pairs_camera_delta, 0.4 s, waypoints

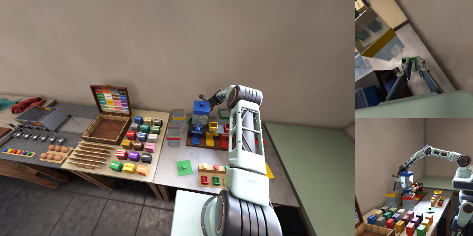R 146 -29 1000, -48 40 78, 44 -66 61, 18. Base. Camera 831, 0 -68 -74

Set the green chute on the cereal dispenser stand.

position x=+1 y=+28 z=+31
